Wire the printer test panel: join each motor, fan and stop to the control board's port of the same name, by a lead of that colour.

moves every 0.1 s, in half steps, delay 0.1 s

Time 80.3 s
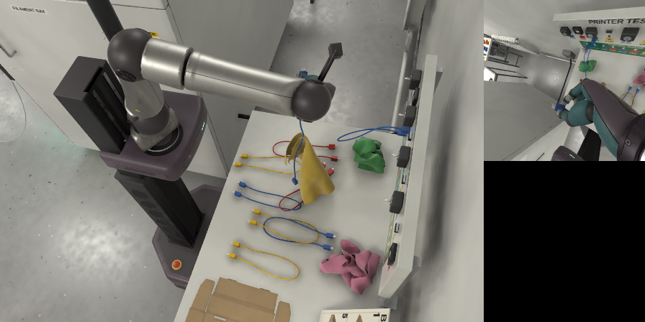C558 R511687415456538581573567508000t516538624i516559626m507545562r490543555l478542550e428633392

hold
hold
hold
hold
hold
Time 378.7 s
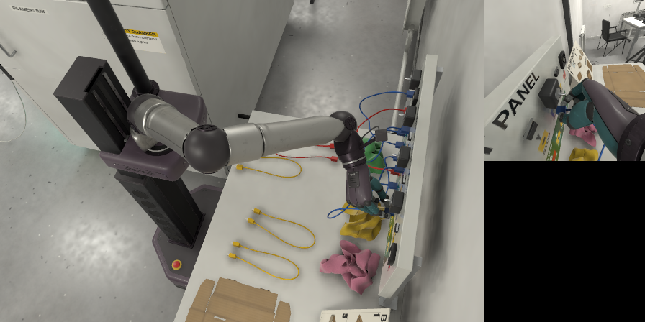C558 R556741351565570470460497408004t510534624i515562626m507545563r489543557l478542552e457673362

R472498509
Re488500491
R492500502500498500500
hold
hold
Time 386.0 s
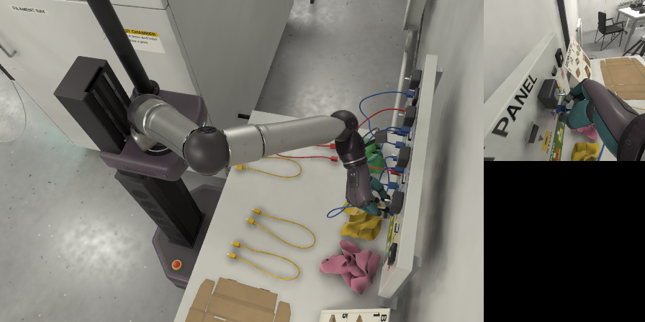C558 R557741351568568473456508410004t511535624i515562626m507545563r490543557l478542552e456675360

R500498500502500500500t502510497i502487497
Rt502512496i502486496r500500499
Rt503513496i503484495
Rt503515495i503482494l500500499
Rt503516494i503481493
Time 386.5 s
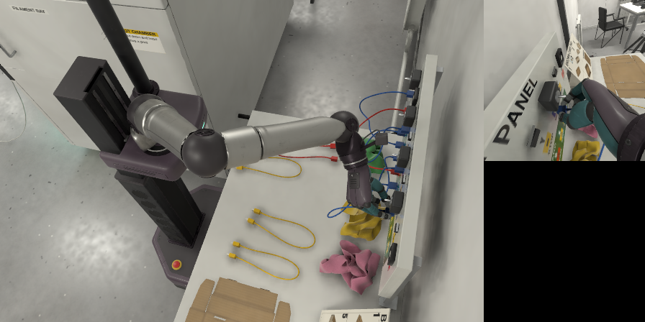C558 R557741350568569474456509410003t510535624i516562626m507545563r490543556l478542552e456675360

Rt504517494m500501499
Ri503481493
R500500502
R504500502500502500500
R510500502500506500500
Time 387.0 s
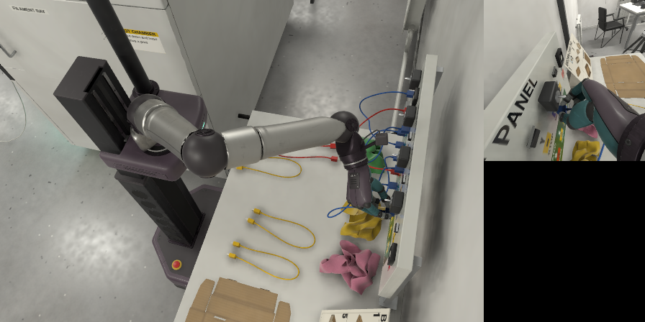C558 R557741350568569474456509411003t510535624i516562626m507546562r490543556l478542551e456675360

hold
R508500502
hold
hold
hold
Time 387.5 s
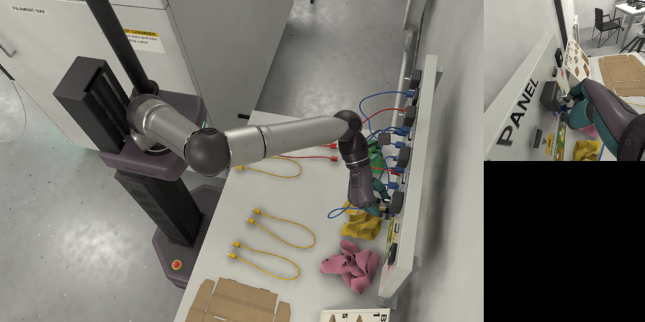C558 R558741350567569472454509412002t509537623i516563626m507546562r490543556l478542551e458676361

hold
Rt507515495
R506500502t507519493i503475490
R510500500t508520493i504474490
R512500501
R514500501
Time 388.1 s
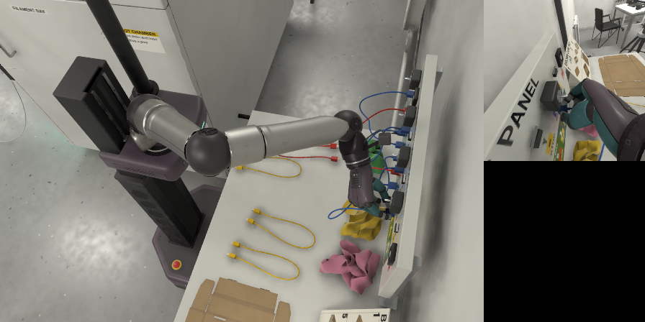C558 R558741350567569472454509412002t508537623i515563626m507546562r490543556l478542551e458676361

R516500501500500500500
R518502501500502500500
R518502501
hold
R510502502500498498500t511518494
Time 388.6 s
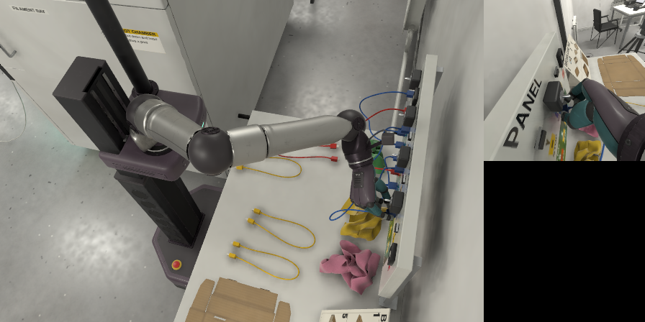C558 R559741350566569471452508413001t507538622i515564627m507546562r490543556l478542551e459676362

R504502502500494498500
R500502502500492498500
hold
R500500502
Rt507521492
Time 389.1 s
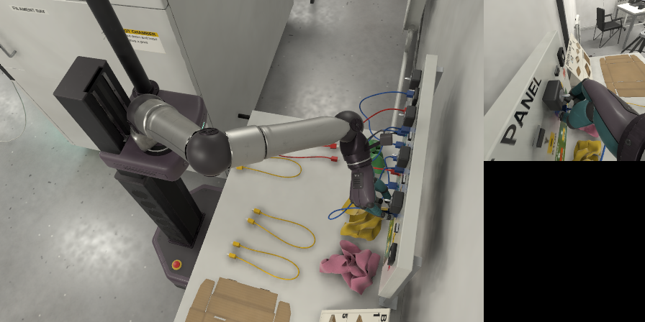C558 R559741350567569473455509411003t511536623i516563626m507546562r490543556l478542551e458676361

hold
hold
hold
R498498500
hold
hold
hold
R498498500
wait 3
Rt504515495i503481494
Rt501505499i501494499
Rt500499500i500501500
Rt500497500i499503500
Rt501495500i499505499m500500501
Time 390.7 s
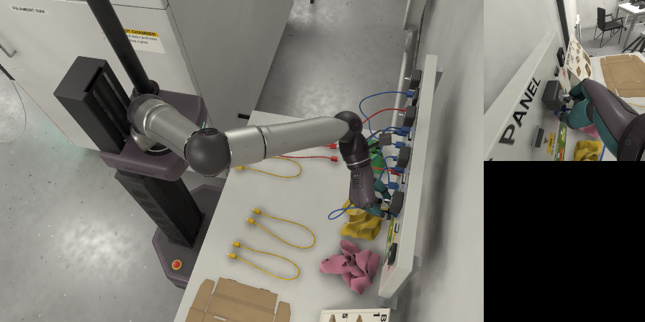C558 R559741350567569473455509411006t511534624i516565627m507546562r490543556l478542551e457675360

Rt502488500i499509499m500500502r500498503l500499501
Rt503490500i500506499m500499504r500498507l501498505
Rt502494500i500502499m500498507r500498506l501499504
Rm500498508r500500502l501499506
Rt501500500i500499500m499499507r500500502
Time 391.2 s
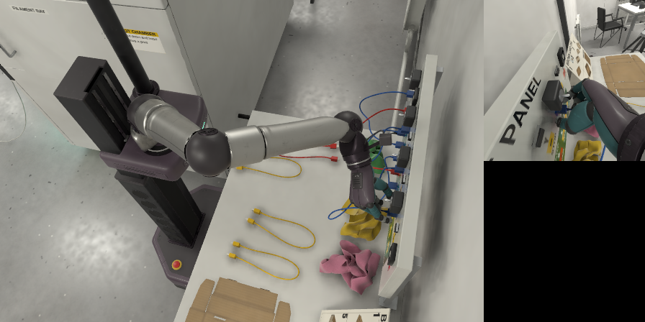C558 R559741350567569473455509411019t514523624i515571625m507543570r490540562l478540556e457675360

Rr500500502l501499503
Rl500500502
R496496502r500500502l500500501
R488484505r500500502
R475470511
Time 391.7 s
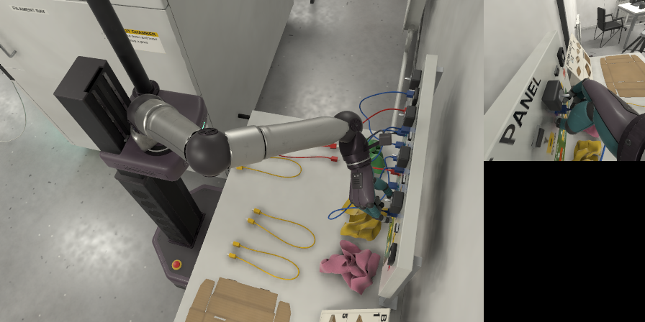C558 R558741350567569473455509411019t515523624i515571625m506543573r490540565l478539559e457675360

R455460524500498500500
R434458543500496500500
R415462570500494502500
R402468594500492504500e456446508
R399484614500492504500e467454515
